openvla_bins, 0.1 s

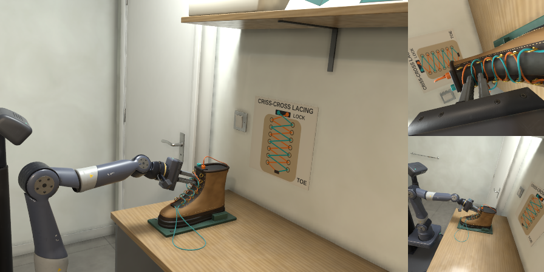R -42 162 1470, 83 26 49, -32 95 4, 12. Base. Camera 642, 6 -98 -21

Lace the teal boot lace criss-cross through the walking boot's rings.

127 128 127 128 128 128 33 128 128 128
